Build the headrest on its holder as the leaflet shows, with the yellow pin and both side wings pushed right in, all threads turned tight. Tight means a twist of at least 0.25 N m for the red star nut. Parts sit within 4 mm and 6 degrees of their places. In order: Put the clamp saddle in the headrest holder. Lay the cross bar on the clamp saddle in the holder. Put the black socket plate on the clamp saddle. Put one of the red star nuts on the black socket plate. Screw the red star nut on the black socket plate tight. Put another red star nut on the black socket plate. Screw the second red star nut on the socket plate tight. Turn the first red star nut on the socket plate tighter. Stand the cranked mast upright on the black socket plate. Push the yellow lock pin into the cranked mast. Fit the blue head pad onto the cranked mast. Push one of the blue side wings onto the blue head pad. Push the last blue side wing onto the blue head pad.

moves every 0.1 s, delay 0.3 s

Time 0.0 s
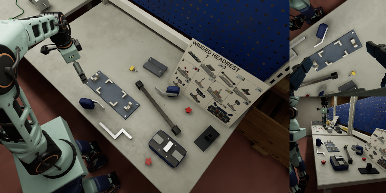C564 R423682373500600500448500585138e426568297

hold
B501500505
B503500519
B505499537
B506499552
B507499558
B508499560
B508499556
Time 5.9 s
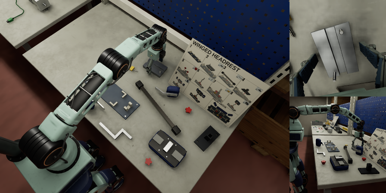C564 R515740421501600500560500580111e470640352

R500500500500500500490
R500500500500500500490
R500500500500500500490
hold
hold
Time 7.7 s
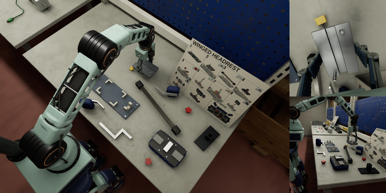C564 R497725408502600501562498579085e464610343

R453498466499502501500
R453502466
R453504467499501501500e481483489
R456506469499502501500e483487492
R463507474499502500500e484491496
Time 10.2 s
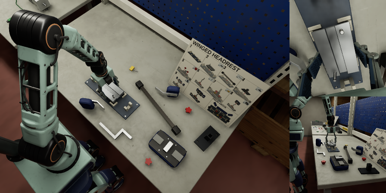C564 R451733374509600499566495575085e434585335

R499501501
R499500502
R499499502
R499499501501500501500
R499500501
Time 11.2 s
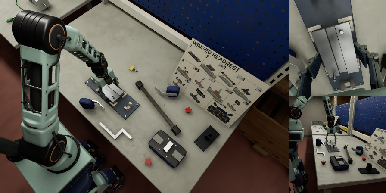C564 R450734374507600499566496575085e434586336

R500503501500500503500
R500503500500500502500
R500502500500500502500
R500502500500500502500
hold
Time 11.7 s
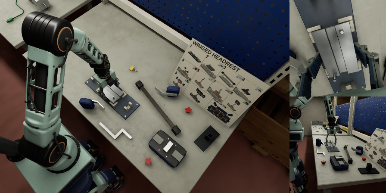C564 R451737374502600500567499575085e440588336

R500500500
hold
hold
R500498500
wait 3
R500500500500500500514
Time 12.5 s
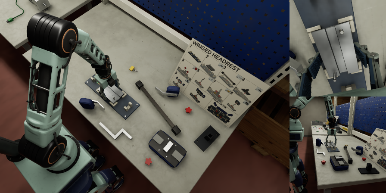C564 R451737374501600500567500575085e441589336

hold
hold
hold
hold
R500496500
R500490500
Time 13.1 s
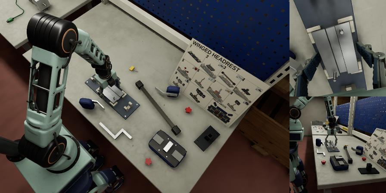C564 R451737374501600500567500575100e441589336

R503482499
R507475498500501500497
R516472494500502500500
R526473491500503500483
R537479487500504501500
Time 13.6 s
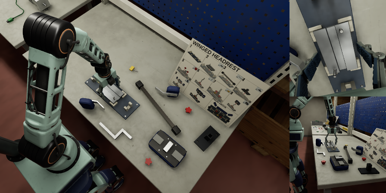C564 R452731374501600500567500575099e441584331

R545485485500504501472
R550490484499505500500
R552494484499505500476
R553497483500505500500
R554498482500505499489e525507489
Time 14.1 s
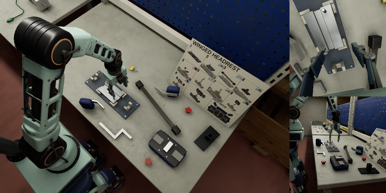C564 R470719368500600500572500570066e447580319

R552499482500504499500
R552499482500504500500
R547498485500504500500
R540498487500504499500
R529499490500503499500
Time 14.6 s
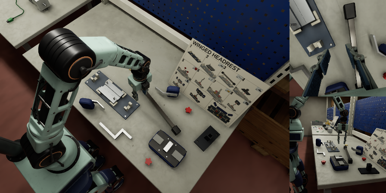C564 R500718358500600500578500563046e461584314

R519499494500502499500
R508499497
hold
R500500500
R500500501500500500500
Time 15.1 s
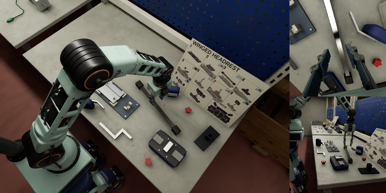C564 R516717353500600500581500559046e467587312

hold
R500501500
R500508500
R500515500
R499525500
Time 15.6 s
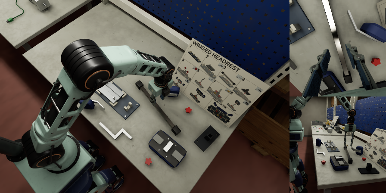C564 R517717353500600500581500559046e467587312

R499532500501500499500
R500530500
R500524500
R501516500
R500509500
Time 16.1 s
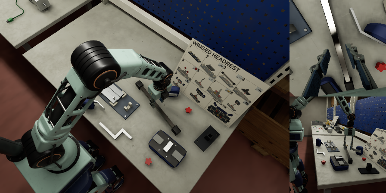C564 R516727353500600500581500559046e471592316

hold
hold
R500500500500500500460
R500500500500500500460
R500500500500500500460
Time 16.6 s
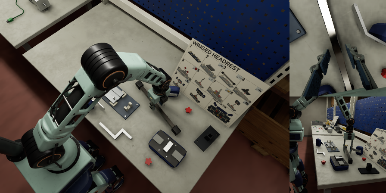C564 R517735353501600501581499559046e474596318

R500500500500500500461
hold
hold
hold
hold
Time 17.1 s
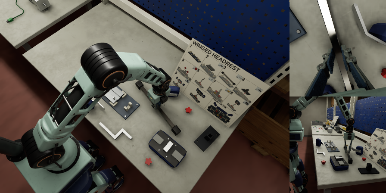C564 R517735353501600501581499559020e474596318

R500495500
R499490501
R493484503500499500500
R486479505
R476478508500498500500e483483496
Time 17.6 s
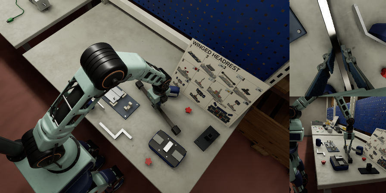C564 R516734353501600500581499559019e473595318

R467480511500497500500
R458483513499496501500
R452484515499496501500
R450485516500496501500
R450485516500496501500
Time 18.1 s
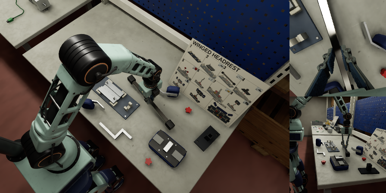C564 R501723358501600500578499562019e462586317

R451487516500496501500
R450489517500496501500
R449495517500495501500
R452501515500495501500e484498507
R459507513500496501500e490502509
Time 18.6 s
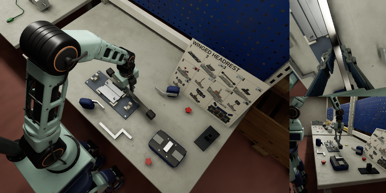C564 R476716366500600500574499567019e449579317

R465510512500496500500e492504512
R475511508500497500500e495505511
R485509504500498501500e498504508
R494504502
hold
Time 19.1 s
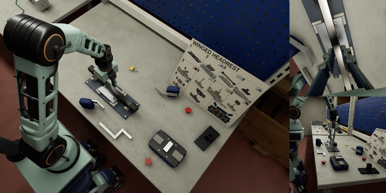C564 R452720373501600500568500573019e439579323

R500499500
hold
hold
R500502500
R501504500
R501505500500499500500
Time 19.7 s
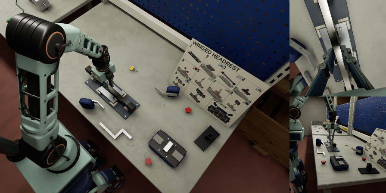C564 R451721374499600500567501574019e439580324

R500504500
R500504500
R500505499
R500505500
R500505500
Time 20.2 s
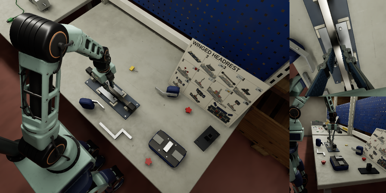C564 R451724374499600500567501574019e440581327

R500504500
R500504500
R500505500
R501505500
R501504500
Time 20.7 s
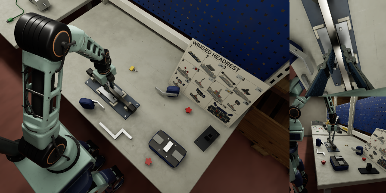C564 R451727374499600500567501574019e441583329

R500503500
R499502500501500499500
R499501499
R499500498
R499501499
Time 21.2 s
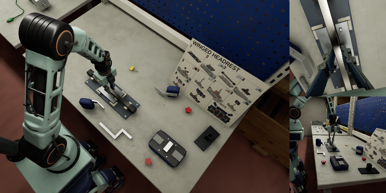C564 R451730374500600500567500575019e441584330

R500502500
R500503500
R500503501
R501503501
hold
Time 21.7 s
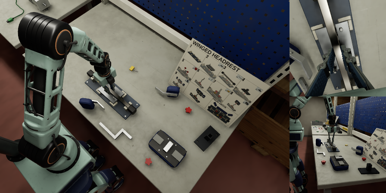C564 R451731374500600501567499575019e441584331

R500502500
hold
hold
R500499500
hold
hold
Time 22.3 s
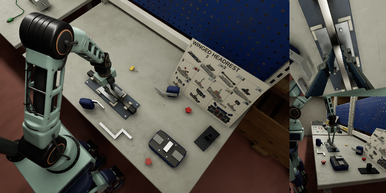C564 R451732374500600501567499575019e441585332

hold
R500500500500500500514
hold
hold
hold
R500499500
